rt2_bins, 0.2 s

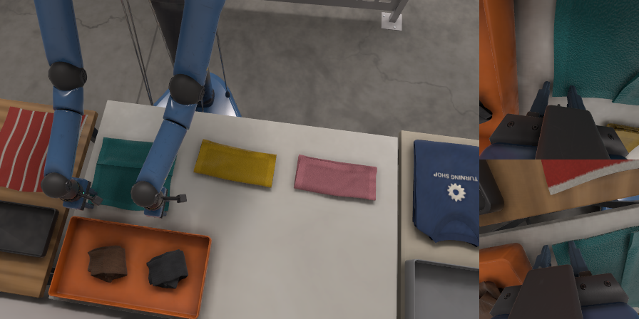R 624 -172 855, -2 1 -100, -100 0 2, 37. L 614 83 855, -2 0 -100, -100 0 2, 37. Base. Camera 797 390 2039, -31 -6 -95, -14 99 -1

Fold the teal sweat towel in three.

0 125 128 128 128 128 128 170 125 128 129 128 128 128 171 128 128 128
